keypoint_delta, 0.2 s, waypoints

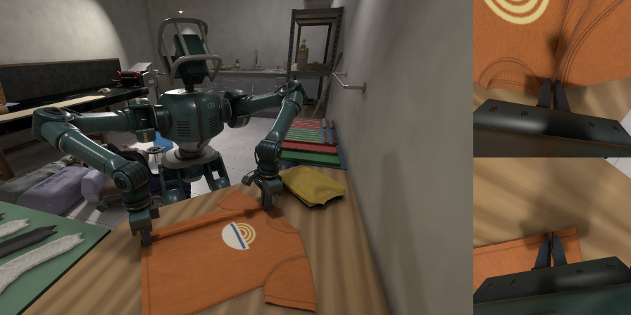R -257 485 460, 0 100 -1, -38 0 92, 7. L 96 485 605, 0 100 -1, -37 1 93, 7. Base. Camera 1300, 0 44 90, 100 1 0

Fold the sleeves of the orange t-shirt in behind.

R500500499502500498498500506 L499502500500500504504500496 B500500500
